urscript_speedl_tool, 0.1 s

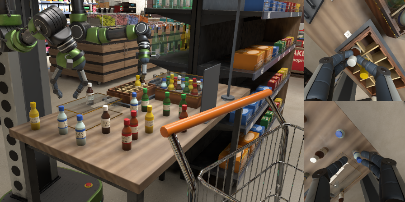R -274 279 877, -15 99 -5, -94 -16 -30, 32, tips 0 -25 146, 12 24 147, -12 24 147. L -42 345 1404, -7 98 16, 20 17 -96, 4, tips 0 11 143, 12 -11 146, -12 -9 146. Base. Camera 1283, 1 32 95, 100 -3 0

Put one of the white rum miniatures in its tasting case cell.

speedl(in_tool([0.000, 0.000, 0.000, 0.00, 0.00, 0.00]), a=5) # right
rq_move(189) # right
set_thumb([0.000, 0.000, 0.000]) # right
set_index([0.000, 0.000, 0.000]) # right
set_middle([0.000, 0.000, 0.000]) # right
speedl(in_tool([-0.001, 0.004, 0.010, 0.00, 0.00, 0.00]), a=5) # left
rq_move(255) # left
set_thumb([0.000, 0.070, 0.030]) # left
set_index([0.000, -0.060, 0.030]) # left
set_middle([0.000, -0.080, 0.040]) # left
set_base([0.000, 0.000, 0.00])
